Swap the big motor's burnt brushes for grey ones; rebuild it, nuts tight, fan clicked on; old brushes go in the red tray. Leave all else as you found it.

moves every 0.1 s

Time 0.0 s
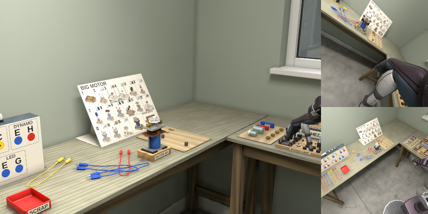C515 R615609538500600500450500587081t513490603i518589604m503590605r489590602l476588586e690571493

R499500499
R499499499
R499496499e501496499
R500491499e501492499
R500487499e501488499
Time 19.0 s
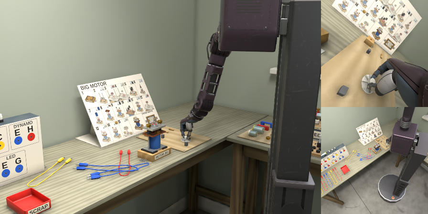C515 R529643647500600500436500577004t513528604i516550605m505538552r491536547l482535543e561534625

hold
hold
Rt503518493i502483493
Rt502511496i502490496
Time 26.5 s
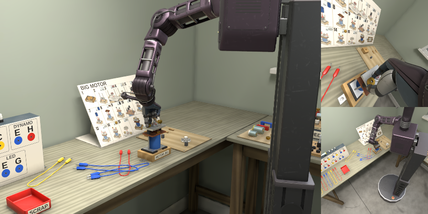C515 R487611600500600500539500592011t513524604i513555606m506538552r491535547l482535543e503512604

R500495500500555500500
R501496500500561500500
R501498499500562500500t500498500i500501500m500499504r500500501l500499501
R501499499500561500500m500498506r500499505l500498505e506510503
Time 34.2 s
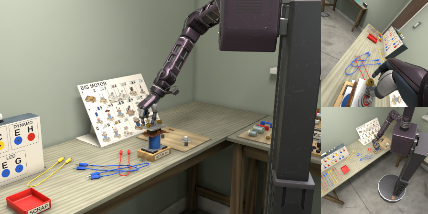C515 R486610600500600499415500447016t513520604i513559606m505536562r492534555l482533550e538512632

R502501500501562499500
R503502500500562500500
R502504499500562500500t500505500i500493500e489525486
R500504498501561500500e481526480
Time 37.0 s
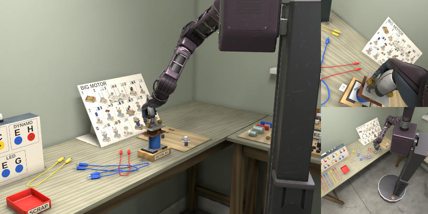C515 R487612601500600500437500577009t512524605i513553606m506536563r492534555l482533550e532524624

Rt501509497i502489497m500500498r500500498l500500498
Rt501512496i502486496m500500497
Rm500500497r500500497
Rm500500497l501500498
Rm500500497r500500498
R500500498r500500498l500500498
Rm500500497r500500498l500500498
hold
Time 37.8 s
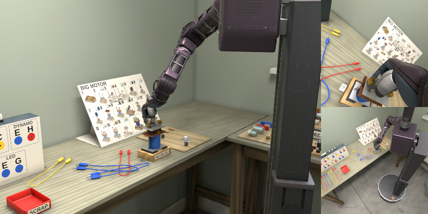C515 R487612601500600500437500577007t512525604i513552606m506537556r492534550l482533545e532524624

Rm500500498r499500498l500501498
Rm500500498
hold
R500500498500487500500m500501498r500501499l500501499
R499500498500463500500
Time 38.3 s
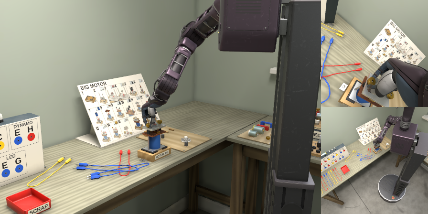C515 R487612600500600500427500569008t512525604i513552606m506537553r492534548l482534543e533524624

R499499498500445500500e516478517
R499499499500438500500
R499500498500437500500t502510497i502488496r500501499
R499500497500437500500t502512497i502488496
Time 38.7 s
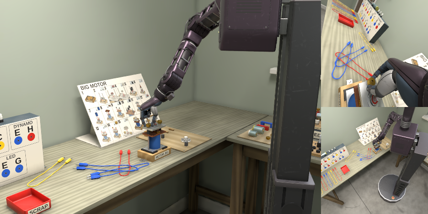C515 R486612600500600501401500489009t512524604i513551606m506538552r492535547l482535543e539516630

R499499497499438500500r500501499
R500499497499437499500
R500500498500438499500e492511493
R500500497500438499500
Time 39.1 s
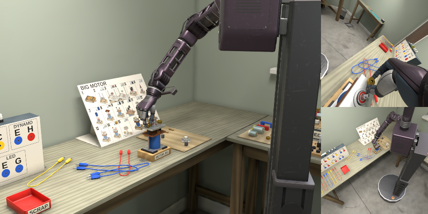C515 R486612600499600501446500416008t514524604i513551605m506538552r492536547l482535543e537515630

R501500497500438499500
R501500497500438499500
R501500497500438499500
R501499497500438499500
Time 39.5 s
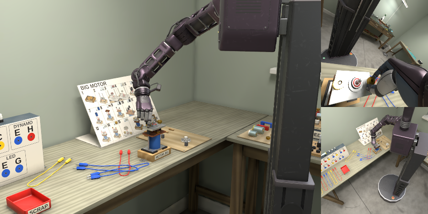C515 R486612600499600500531500405008t514524604i513551606m506538552r492536547l482535543e524521621

R502500497500438500500
R502500498500437500500t499512497
R502500498501437499500
R501499498501438499500
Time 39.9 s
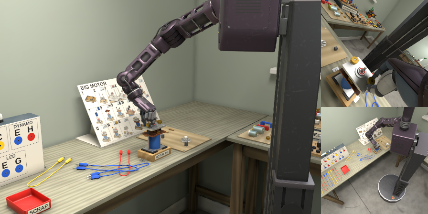C515 R486612599500600500589500454008t513525604i513552606m506538552r492536547l482535543e511522609

R501500498501438500500e480489483
R501500499500438500500
R501500499500437500500
R501500499500438500500
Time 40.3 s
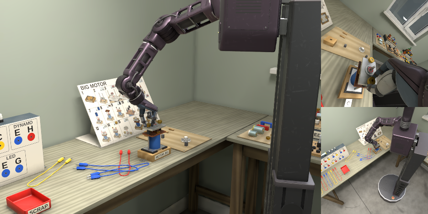C515 R487612600500600500587500550008t513525604i513553606m506538552r492536547l482535543e505517604

R501500499500438501500
R501500499500438500500
R501500498500452500500e500492504
R500500498500475500500
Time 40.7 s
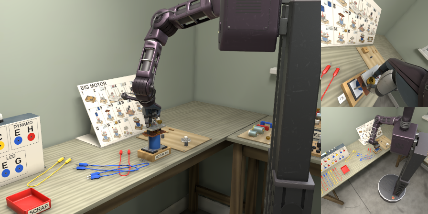C515 R487612600500600500529500596007t513526604i513553606m506538552r492536547l482535543e503512604

R500499498t499505499i501493498
Rt500499500i500499500
R499498498500514500500t500498500i500502500
R499496499500537500500t500496500i500504500
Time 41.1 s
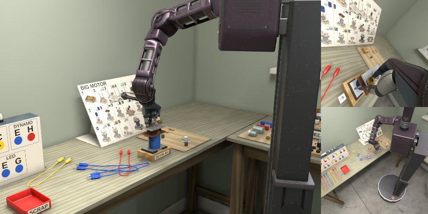C515 R487611600500600500539500592011t513524604i512556606m506538552r492536547l482535543e503512605

R500495500500555500500t500495500i500505499m500500502r500500501l500500501
R501496500500562500500t500497500m500499506r500497503l500499503
R501498500500563500500i500502500m500499507r500498505e505510502
R501499499500562500500m499499506r500499503l501499504
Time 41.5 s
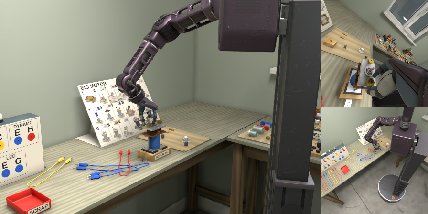C515 R487610600500600500596500529016t513520604i512560606m506536559r492534551l482534546e505516605

R501499498500562500500i500499500m499500504r500500502l501499503
R501499498500561500500r500500502l500499503
R501500499500562500500
R501500499500562501500m500500501r500500502
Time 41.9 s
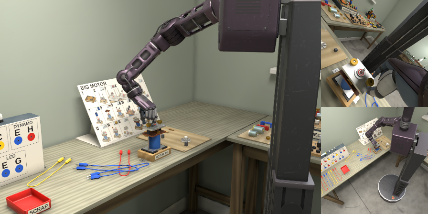C515 R486610600500600501583500444015t513520604i513559606m505536561r492534553l482533549e511521610

R502500499499561501500r500500502l501500501
R501499499499562501500
R501499499499562500500r500500501
R501499499500562500500r500500501
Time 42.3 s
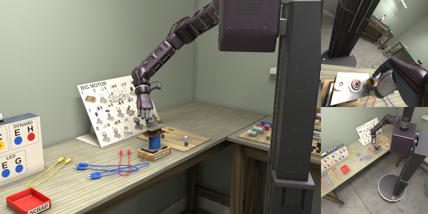C515 R486610600501600500509500400015t513520604i513559606m505536562r492533555l482533550e525520622

R501499498500561501500
R502499497500561501500e534486521
R501499497500562501500
R500499497500562501500
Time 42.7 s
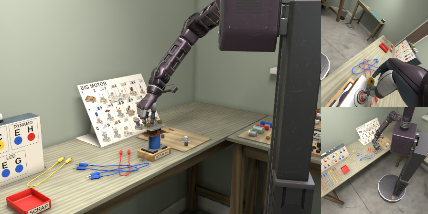C515 R486610600501600500429501430015t513520604i513559606m505536562r492533555l483533550e538514631

R500499496499562502500e500488504
R500499498499562501500e505503501
R502501500500561500500
R503502500501562499500
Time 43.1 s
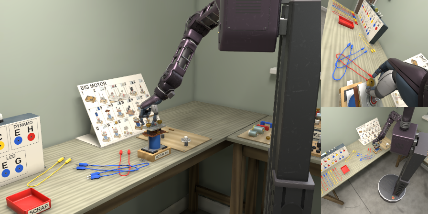C515 R487610600500600499401500510015t513520604i513559606m505536562r492533555l483533550e539514631

R502503499501562500500t500505500i500494500e488525485
R500504498500562500500
R499503497501548500500t500505500i500494500
R500501497501525500500t500504500i501494500
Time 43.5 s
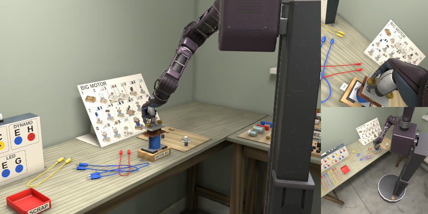C515 R487611600500600500435500576009t513525605i513555606m505536562r492533555l483533550e534524625

Rt500504500i500498499
R501500499500501500500t500503499i501493498
R500500499500500500500t501507497i502489496m500500498r500501498l500500498
Rt501511496i502485495m500500497r500500497
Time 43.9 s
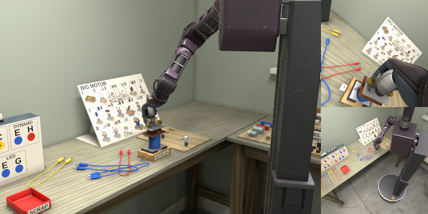C515 R487612600500600500437500578007t513526604i513554605m505536561r492534554l482533549e534525624

R500500498500495500500
R500499499500475500500m500500497r500500498l501500498e506488509
R500499499500453500500i502487496r500500498
R500499499500440500500m500500497r500500498l501500498e516476518
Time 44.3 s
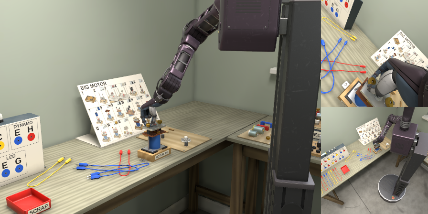C515 R487612600500600500410500543007t513526604i513553605m505537558r492534552l483533547e536521627

R500499499500437500500
R499499499500437500500m500500497r500500498l500500498
R499499498500438500500
R499499498500438500500
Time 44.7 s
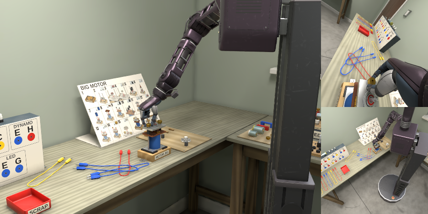C515 R486612600500600501405500468007t513525604i513552605m505537555r492533550l483533545e540514631

R499499498500437500500m500501498r499501498l500501499e493505496
R499499498500438499500
R500500498500438499500
R500499498500438499500
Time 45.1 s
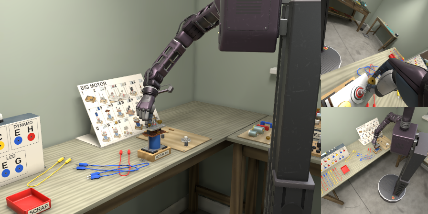C515 R486612600499600501466501406008t514525604i513552605m505538553r491534548l482534544e534517628

R500499498500438499500i502489497r500501499l500501499
R499499497500438499500
R500500497500438499500
R500500497500438499500
